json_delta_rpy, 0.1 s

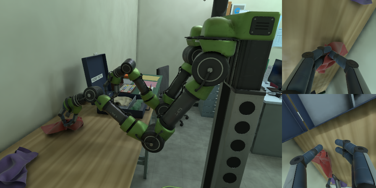R 585 -138 992, 27 -1 -96, -91 33 -26, 31, tips 0 -25 145, 12 24 146, -12 24 147. L 720 141 918, 43 -9 -90, 89 19 41, 0, tips 0 6 145, 12 -2 146, -12 -2 147. Base. Camera 224 885 1356, 15 -94 -31, -98 -17 5

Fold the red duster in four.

{"right": {"position": {"x": -0.9, "y": 0.6, "z": 0.3}, "rotation": {"roll": 0.5, "pitch": 0.0, "yaw": 0.0}}, "left": {"position": {"x": -1.9, "y": 0.5, "z": 2.0}}}
